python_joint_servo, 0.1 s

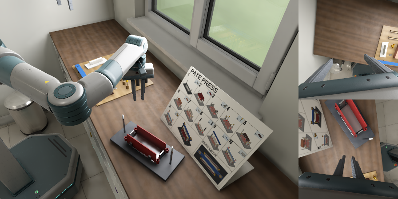R joints 97 89 -93 104 -89 94 -33, 446 -612 142, 0 0 -100, -75 67 0, 24. L joints 110 37 -96 81 105 -98 45, 676 257 292, 0 0 -100, 0 -100 0, 128. Torso joints 662. Base. Camera -72 -1119 795, 56 48 -68, 65 -76 0
right.servo_j([1.695, 1.555, -1.626, 1.822, -1.557, 1.637, -0.574])
right.gripper.move(0.024)
left.servo_j([1.915, 0.638, -1.677, 1.413, 1.827, -1.712, 0.780])
left.gripper.move(0.128)
torso.move(0.662)
base.move(0.000, 0.000, 0.000)

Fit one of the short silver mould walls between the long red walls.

right.servo_j([1.669, 1.383, -1.616, 1.792, -1.543, 1.609, -0.109])
